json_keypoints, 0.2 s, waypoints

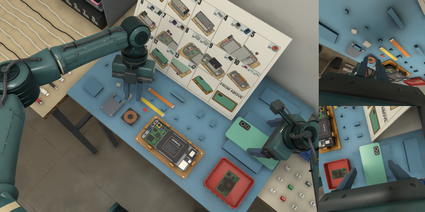R 592 -58 75, 1 34 -94, 100 0 1, 90. L 469 302 53, -40 -22 -89, 48 -88 0, 23. Base. Camera 260 39 861, 27 21 -94, 63 -78 1
{"right": {"points": [591.2, -99.1, 188.2, 536.6, -57.9, 75.2, 647.1, -58.1, 75.8]}, "left": {"points": [517.3, 329.1, 159.6, 479.1, 283.2, 53.2, 458.4, 321.2, 53.1]}, "base": [0.0, 0.0, 0.000]}

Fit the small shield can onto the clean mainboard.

{"right": {"points": [591.2, -99.1, 188.0, 536.6, -58.0, 74.9, 647.1, -58.1, 75.5]}, "left": {"points": [526.2, 374.9, 159.0, 486.6, 329.1, 53.2, 466.5, 367.5, 53.0]}, "base": [0.0, -0.1, 0.000]}
